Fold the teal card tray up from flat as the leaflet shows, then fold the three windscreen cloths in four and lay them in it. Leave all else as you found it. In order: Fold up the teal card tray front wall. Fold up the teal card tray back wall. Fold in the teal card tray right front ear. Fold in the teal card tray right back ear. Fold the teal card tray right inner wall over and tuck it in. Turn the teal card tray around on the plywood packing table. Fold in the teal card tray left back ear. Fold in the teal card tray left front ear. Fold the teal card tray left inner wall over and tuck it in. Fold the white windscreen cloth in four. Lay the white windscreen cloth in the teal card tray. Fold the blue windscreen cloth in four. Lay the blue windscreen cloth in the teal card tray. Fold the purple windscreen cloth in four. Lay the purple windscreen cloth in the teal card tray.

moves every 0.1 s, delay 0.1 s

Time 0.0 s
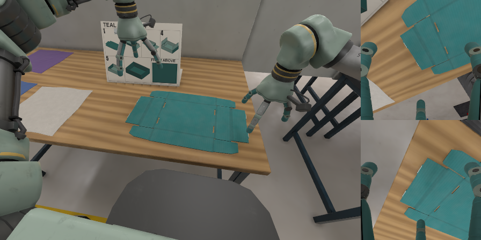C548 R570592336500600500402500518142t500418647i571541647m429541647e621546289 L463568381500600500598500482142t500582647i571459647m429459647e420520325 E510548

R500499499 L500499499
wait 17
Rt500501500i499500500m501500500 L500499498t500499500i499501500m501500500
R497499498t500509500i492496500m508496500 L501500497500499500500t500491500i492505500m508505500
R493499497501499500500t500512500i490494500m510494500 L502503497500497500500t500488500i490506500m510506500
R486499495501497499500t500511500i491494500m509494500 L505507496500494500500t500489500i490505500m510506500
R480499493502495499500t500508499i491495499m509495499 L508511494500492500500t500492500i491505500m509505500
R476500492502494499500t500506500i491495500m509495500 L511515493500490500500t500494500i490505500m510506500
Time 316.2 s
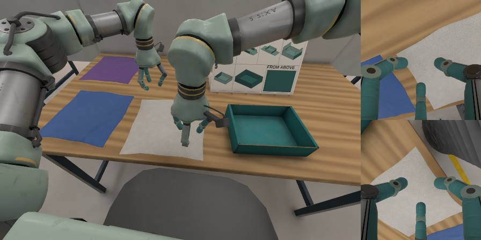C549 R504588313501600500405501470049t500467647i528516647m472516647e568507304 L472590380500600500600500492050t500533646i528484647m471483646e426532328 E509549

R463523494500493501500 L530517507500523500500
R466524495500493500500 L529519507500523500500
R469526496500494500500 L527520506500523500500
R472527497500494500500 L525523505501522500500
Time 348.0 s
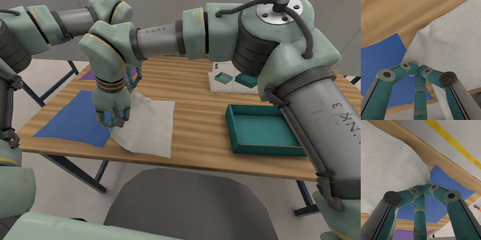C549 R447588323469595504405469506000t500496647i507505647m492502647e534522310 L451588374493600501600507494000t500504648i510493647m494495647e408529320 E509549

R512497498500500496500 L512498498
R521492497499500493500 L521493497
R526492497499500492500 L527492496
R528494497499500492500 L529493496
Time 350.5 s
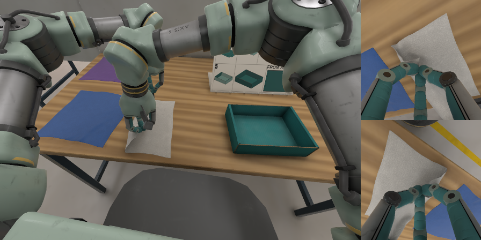C549 R471591321489599502401489506000t500496647i507505647m492502647e545516309 L473592371492600501600508494000t500504648i510493647m494495647e423531327 E509549

R522515496499500497500 L520515497500500498500
R521516496500500496500 L519516497500500498500
R521517497500500496500 L519516498500500498500
R520517498500500496500 L519517499500500498500
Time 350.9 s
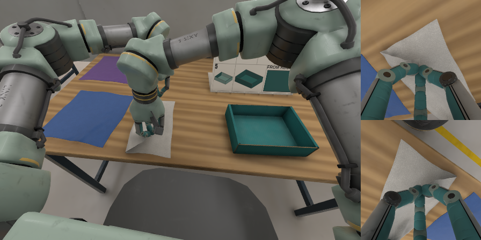C549 R477596320493600501400493506000t500496647i507505647m492502647e548517310 L479597371494600501600506494000t500504648i510493647m494495647e426534329 E509549

R520518499 L519517499500500498500
R519518499499500497500 L518517499500500498500
R519519499499500497500 L517517498500500498500
R518519499500500497500 L516518498500500497500
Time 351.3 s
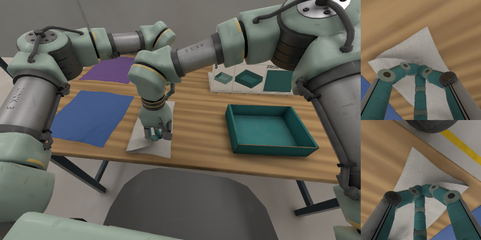C549 R483602320496600500400496506000t500496647i507505647m492502647e551520311 L484603371496600501600504494000t500504648i510493647m494495647e429539330 E509549

R517519498500500497500 L515518498e509522504
R515519498 L514518498499500497500e510519504
R512516498500500498500 L512514498e509517503
R509511498 L509510499
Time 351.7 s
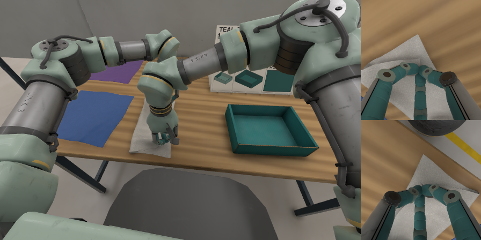C549 R488608320499600500400499506000t500496647i507505647m492502647e553522312 L489609371499600500600501494000t500504648i510493647m494495647e431544331 E509549

R506506499500500499500 L506506499
hold
hold
hold
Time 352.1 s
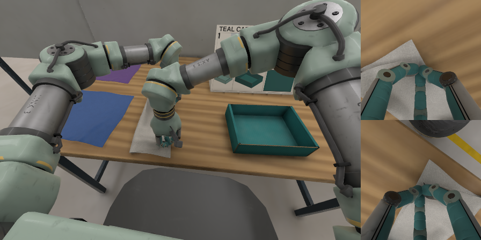C549 R489610320500600500400500506000t500496647i507505647m492502647e553523312 L490611371500600500600500494000t500504648i510493647m494495647e432545331 E509549

hold
R501501499 L501500498
R501503499 L501502498
R502504499 L501504498
R502505498 L501505499
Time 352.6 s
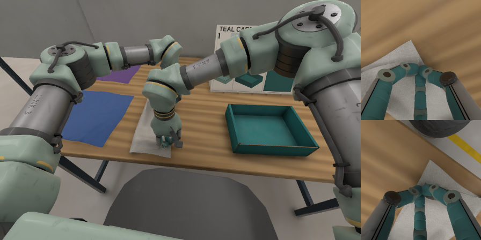C549 R490611320500600500400500506000t500496647i507505647m492502647e553523313 L491611371500600500600500494000t500504648i510493647m494495647e432545331 E509549

R502505498 L502505499
R502505498 L502505499
R502503499
hold
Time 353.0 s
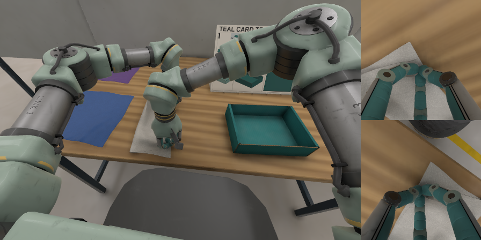C549 R490613320500600500400500506000t500496647i507505647m492502647e553525313 L491613371500600500600500494000t500504648i510493647m494495647e433546332 E509549

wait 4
R501500500
hold
hold
hold
R502500498i486491491m516493491 L501500500
R502500497t500504496i493495494m509497494 L502500501t500496495i492505494m507505494
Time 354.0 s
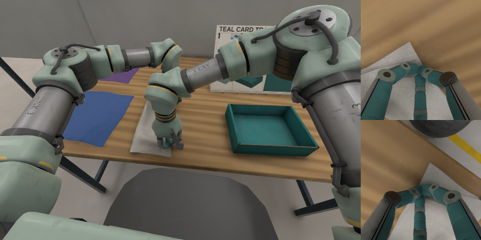C549 R490613320500600500400500506000t500496647i507505647m491502647e554525313 L491613371500600500600500494000t500504648i510493647m494495647e433547332 E509549

R503500495t500487500i507503499m495506499 L503500502t500512499i505498499m492497499
R503500495t500476500i517509500m485511500 L503500502t500520500i514493500m482491500
R503499494t500479501i519510501m483513501 L503499503t500522500i516491501m481489501
R503498494t500485500i517509501m483511501 L503498502t500516500i514492502m481489501
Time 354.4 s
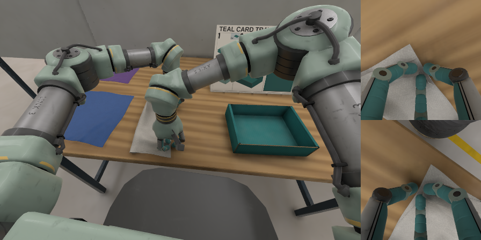C549 R491613319500600500400500506027t500477647i518511646m482510646e554525313 L492613372500600500600500494026t500521647i518489645m482490646e434547332 E509549

R502499494t500494500i511506501m486509500 L503498503i511494501m486492500
R503499495i503501500m490506500 L503499503m490494500
R503499495i499499500 L503499503i506497501
R503499495 L503499503m496498501
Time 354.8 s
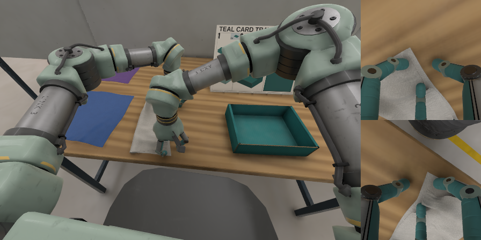C549 R491613318500600500400500506047t500471647i526515646m470518646e555524313 L492613373500600500600500494048t500529647i527484646m470482646e435547332 E509549

R503499495m499500501 L503499502i503499501m499500501
R503499495m501499501 L503499503i502500501m500501501
R503499495m503498501 L503499503m502502501
R503499495m505497500 L503499503i501501501m503502501
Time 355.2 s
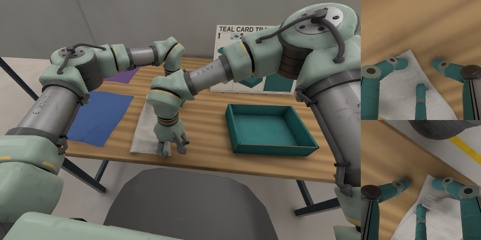C549 R492613317500600500400500507047t500471647i525514646m469518647e555524313 L493613374500600500600500494049t500529647i528484647m469482647e437547332 E509549

Rm505497500 Li500501501m504502501
Rm505497500 Lm504503500
R501499498m504497500 Li500501500m505503500
Rm504498500 Li500502500
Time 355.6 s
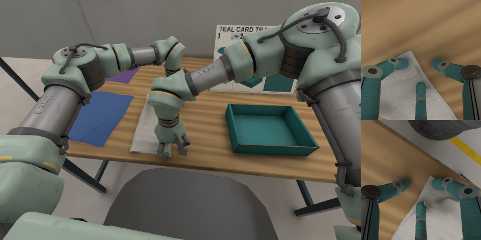C549 R493613316500600500400500506043t500471647i525514646m474515647e556524313 L493613375500600500600500494045t500529647i527484647m472484647e438547332 E509549

L501500499i499502500m504502499
Rm502499499
hold
Lm502501500
Rm499500500 Li499501500
hold
R500496499m498501501
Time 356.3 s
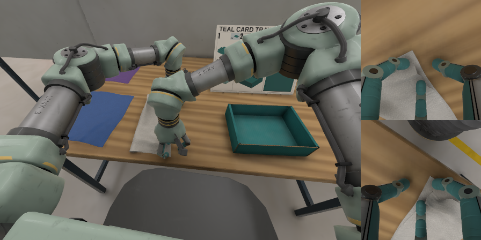C549 R493613316500600500400500506041t500471647i525514646m476514646e556524313 L494613375500600500600500494041t500529647i525486647m476487647e438547332 E509549

R500493499
R500488501 L500501499m500499500
R500486503 Lm499499500
R498487509
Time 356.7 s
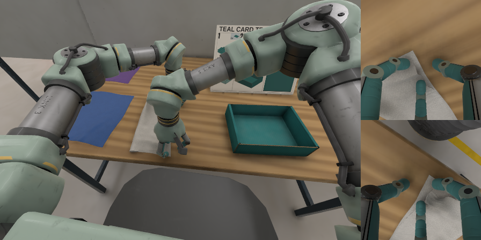C549 R492611316500600500400500506042t500471647i525514646m475514647e556522312 L494613375500600500600500494041t500529647i525486647m476486647e438547332 E509549

R494491515
R492495517 L500502498m499499500
R492498516
R495501510 Li500500499m499498500
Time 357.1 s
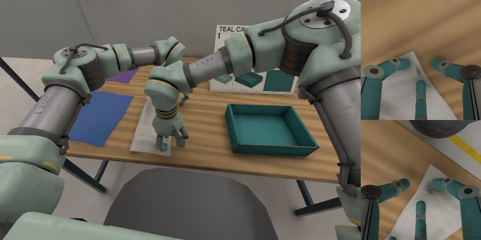C549 R490609321500600500400500506042t500471647i525514646m475514647e554522312 L493613375500600500600500494041t500529647i525486647m476486646e438547333 E509549

R498504505
R500508501 L501501498i500499500
R500511500 Lm498498501
R500511499
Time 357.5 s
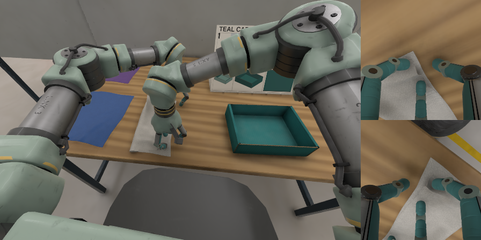C549 R490611322500600500400500506042t500471647i525514646m475514647e553524313 L494613375500600500600500494042t500529647i525486646m476486646e438547332 E509549

R500509499 Lm498498501
Li500500501
R501502499
R501501498 Lm497498501
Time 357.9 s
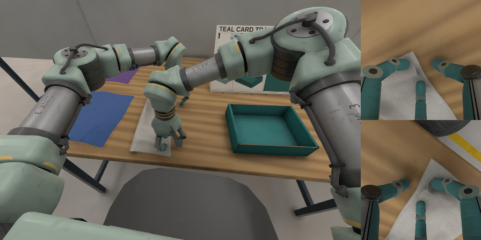C549 R489613322500600500400500506042t500471647i525514646m475514647e553525313 L494613375500600500600500494042t500529647i525485646m475485646e438547332 E509549

R502501497
R502501495
R503500493 Lm498499501
R503501491
R504501490i501501501m501500500
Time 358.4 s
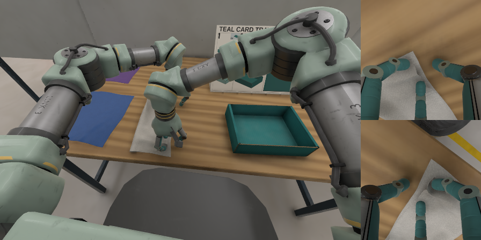C549 R490613321500600500400500506043t500471647i525514646m474515647e553525313 L494613375500600500600500494042t500529647i525485646m475485646e438547333 E509549

R504501489 Lm498499501
R504501489m503500499
R504501489m504500499 Lm499499501
R504501489 Li501500501
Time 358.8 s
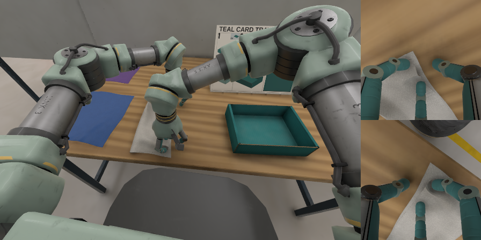C549 R490613319500600501400500506043t500471647i524515646m472515647e554525313 L494613375500600500600500494043t500529647i525486646m474485647e438547333 E509549

Rm505499500 Lm500499501
R503500492i503499501m505499500
Ri504499501
Rm505498499 Lm501499501
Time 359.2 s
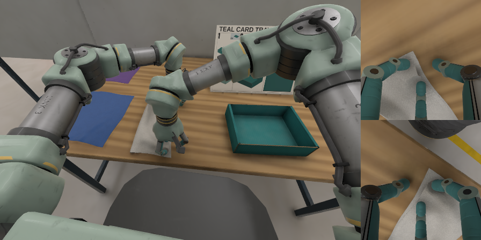C549 R491613317500600501400500507043t500471647i524515647m473516647e555524313 L494613375500600500600500494043t500529647i525486647m474485647e438547333 E509549

Rm506497498
Ri503500500m507497498
R501501498 Li502499500m501500500
hold
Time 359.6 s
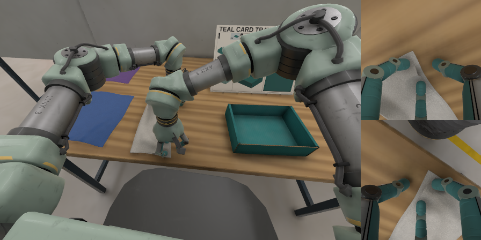C549 R491613317500600500400500507040t500471647i524514646m478514646e555524313 L494613375500600500600500494043t500529647i525486647m474485647e438547333 E509549

Rm498501501
Rm497501501 Lm501500500
R501499498t500496500i508503501m492504501 L500501499t500505500i506497501m496497500
R501496499t500494500i511504501m489505501 L500499499t500506500i509496501m494496500
R501492499i511505501m488506501 L500496499i509495500m493495500
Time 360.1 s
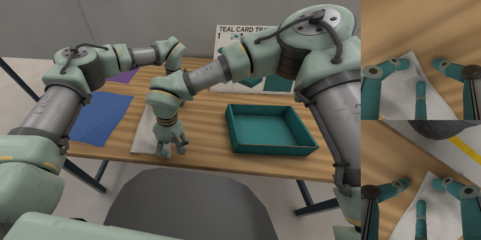C549 R491613317500600500400500506048t500468647i529516646m474516646e555524313 L494613375500600500600500494048t500533647i527484646m473484646e438547333 E509549

R501484499i509504501m490505501 L499490499i509495500m493496500
R500478499500499500500i502502500m496502500 L499484499m495497500
R501476498500495500500i497499500m501499500 L500480499i501500500m499500500
R502478499500490500500i495499500m503498500 L501479498501499500500i497502500m502501500
